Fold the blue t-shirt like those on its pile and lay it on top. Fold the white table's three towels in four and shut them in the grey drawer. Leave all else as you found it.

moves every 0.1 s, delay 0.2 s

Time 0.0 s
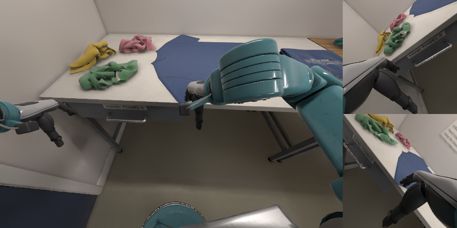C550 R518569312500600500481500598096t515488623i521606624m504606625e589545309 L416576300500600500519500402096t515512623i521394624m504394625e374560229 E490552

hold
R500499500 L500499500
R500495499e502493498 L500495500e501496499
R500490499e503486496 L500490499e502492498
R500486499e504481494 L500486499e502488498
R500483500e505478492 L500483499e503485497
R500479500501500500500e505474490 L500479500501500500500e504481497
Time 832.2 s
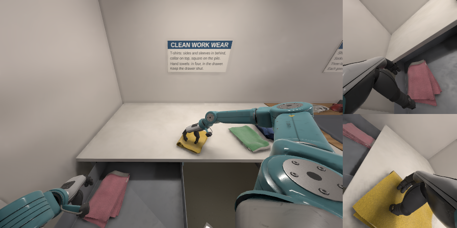C528 R528623386501600500412501548046t514517624i521578625m504578625e594545329 L423614302498600508534508406088t515505625i521402625m504402626e394563212 E455530

R470504492500513500500 L499496490500501500500
R470504492500514500500t502500500 L499496491500502500500
R471503491500515500500e483500513 L499497491
R471503491500515500500 L499498491500501500500
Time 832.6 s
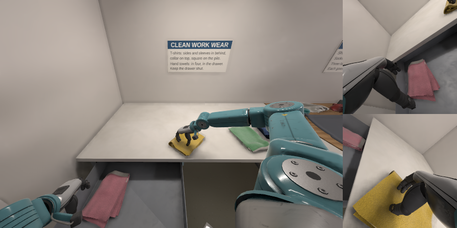C528 R516623383501600500422501563046t515517624i521578625m504578625e590545332 L422612297498600508533508406088t515505625i521402625m504402626e392562208 E455530

R471503491500515500500i501501501 L500498491500501500500
R471504490500515500500 L499497490500502500500
R471504489500515500500 L499498490
R472503489500515500500t502499500 L499498491500501500500
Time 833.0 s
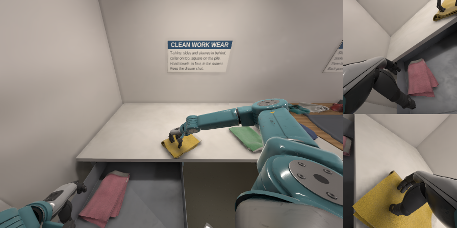C528 R505623379501600500438500578046t515517624i521578625m504578625e582545336 L422611293498600508531509405088t515505625i521402625m504402626e391562204 E455530

R471503490500515501500 L499499491499502500500
R471504490500515500500m499500500 L499499491
R471504490500514500500t503499500 L499499491500501500500
R471504490500513500500 L499499490500501500500
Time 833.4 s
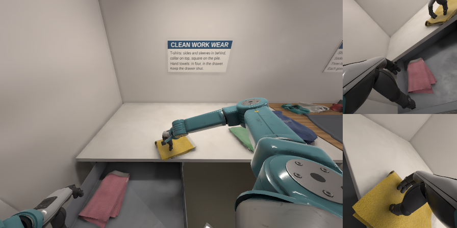C528 R495623375501600501454500589046t515517624i521578626m504578626e571547342 L422610290498600509529509405088t515505625i521402625m504402626e389561200 E455530

R470504490499512500500m501500500 L499499490500502500500
R470504490499512500500i500500499e461503506 L500500491
R470504491500512500500t502498500 L499500490500501500500
R473504492500510500500 L499500491500501500500
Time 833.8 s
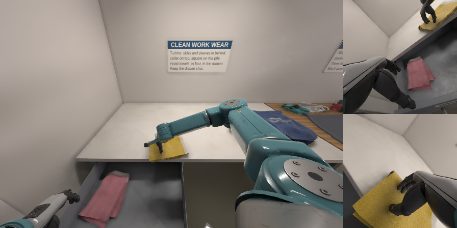C528 R481623371501600501474500597046t515517624i521578626m504578625e556549345 L422609285498600508526509404088t515505625i521402625m504402626e388560196 E455530

R479504493500508500500m499500500 L499500493500501500500
R487503495500505500500t502499501
Ri501500501 L499500499
R498504499
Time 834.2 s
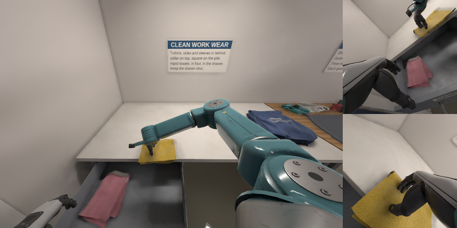C528 R471623368501600501489499599046t515516624i521577625m504577625e543551346 L422609281498600509525509404088t515505625i521402625m504402626e388560192 E455530

Rm500501501
R499504500
Ri501501500 L500501501
Rt501499500
R500504499499502500500
R502504498499503500500
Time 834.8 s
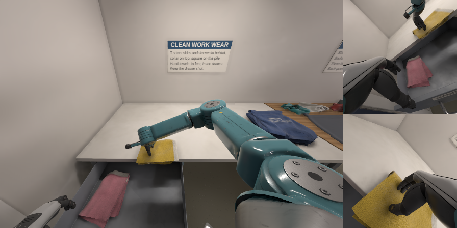C528 R469623367501600501491499600046t515516625i521577625m504577625e541551346 L422609281498600509525509404088t515505625i521402625m504402626e388560192 E455530

R503504498500504500500
R504504497500505500500
R504504497499504500500
Rt501497501
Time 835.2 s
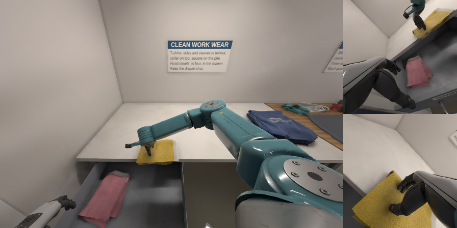C528 R470623367501600501493499600046t515517624i521578625m504578626e541551346 L422609281498600509525509404088t515505625i521402625m504402626e388560192 E455530

hold
Rt500497500
Rm499500500
R501503500
R501495500i499500500m499499499
R501486500500499500500t499497500
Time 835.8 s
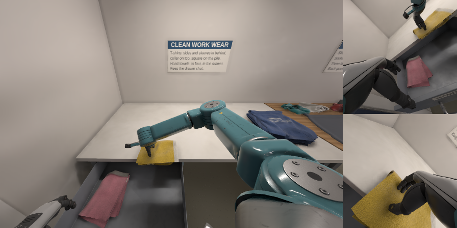C528 R470623366500600500497500600046t516517624i522578625m504578626e541551346 L422609281498600509525509404088t515505625i521402625m504402626e388560192 E455530

R500479500500498500500
R499478500500498500500t499500500e503487501
R499486500t500502500
Rt500502500m501500501
